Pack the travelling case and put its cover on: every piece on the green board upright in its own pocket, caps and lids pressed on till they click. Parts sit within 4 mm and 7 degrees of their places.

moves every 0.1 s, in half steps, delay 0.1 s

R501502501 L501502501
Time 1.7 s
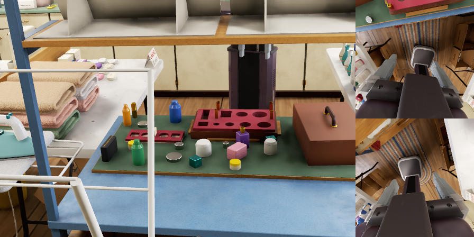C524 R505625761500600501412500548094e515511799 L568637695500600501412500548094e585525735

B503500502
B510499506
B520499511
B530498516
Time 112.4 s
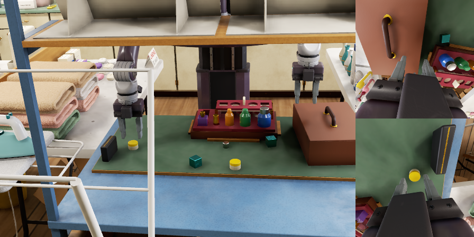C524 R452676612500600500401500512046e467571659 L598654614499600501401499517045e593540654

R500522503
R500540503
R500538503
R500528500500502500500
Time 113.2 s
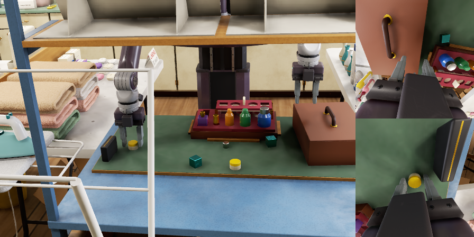C524 R452684612500600501401500513046e467578659 L598654614499600501401499517045e593540654

hold
hold
R501500501500500500482
hold
hold
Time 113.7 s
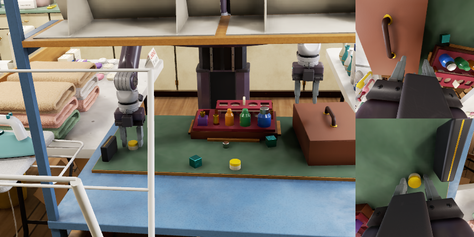C524 R452684612500600501401500513033e467578659 L598654614499600501401499517045e593540654

hold
R503494503500498500493
R508484506500496500504
R525474512500490500500
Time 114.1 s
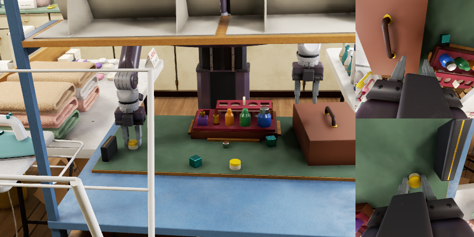C524 R453682613500600501401500512033e467576659 L598654614499600501401499517045e593540654

R548468521500482500500
R571466532500474500500
R585462538500468500500
R591462540501464499500
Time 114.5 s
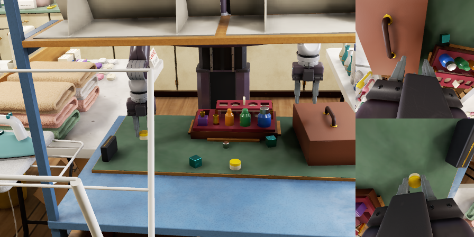C524 R467675618499600500400499494033e475563660 L598654614499600501401499517045e593540654

R595462542501464499500
R595462542501464499500
R595462542503464500500
R594462541501464499500
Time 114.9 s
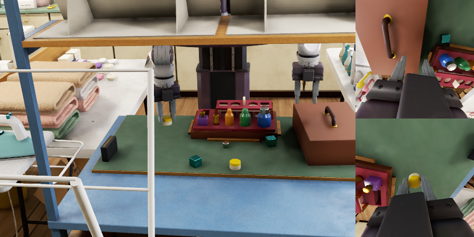C524 R487666627499600500406499467033e488550664 L598654614499600501401499517045e593540654

R595462542501462499500
R598468542501462499500
R599478544501462499500
R599490544501462499500
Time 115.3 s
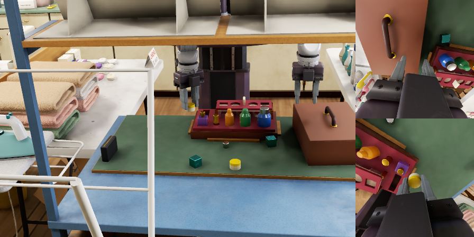C524 R508659635499600500418499442033e502542669 L598654614499600501401499517045e593540654

R599496544501462499500
R599500544501462499500
R601502545501462499500
R594504543501464499500
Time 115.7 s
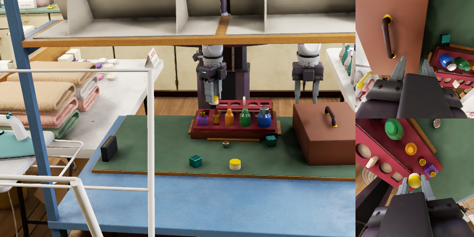C524 R529658644499600501438500422033e516541675 L598654614499600501401499517045e593540654

R581506536501468499500
R562512527500476497500
R541518519499484499500
R521518510500492500500
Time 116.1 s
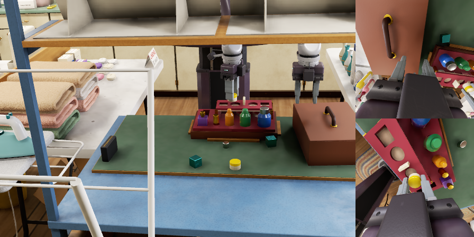C524 R543661650499600500453500412033e526543679 L598654614499600501401499517045e593540654

R508510503
hold
hold
hold
hold
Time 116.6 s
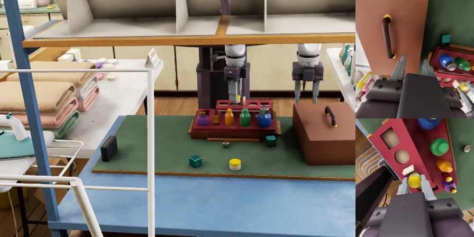C524 R544662650499600501454500411033e527544678 L598654614499600501401499517045e593540654

hold
R497502503
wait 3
R500506503
R500510503
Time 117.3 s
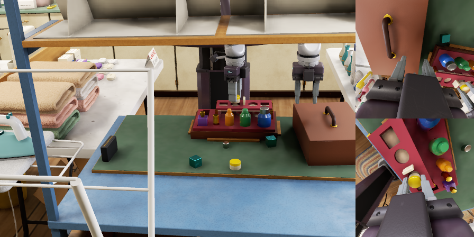C524 R544662651499600501454500411033e527544678 L598654614499600501401499517045e593540654

R499516501499500499500
R499520501
R500518503
R500512503
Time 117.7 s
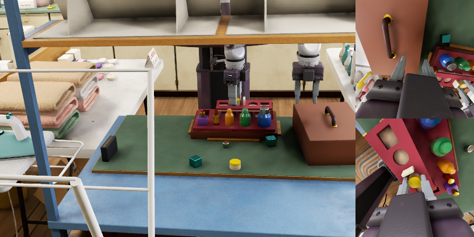C524 R544666651499600500454500411033e527547677 L598654614499600501401499517045e593540654

hold
hold
R499502501500500500510
R499502501500500500508
hold
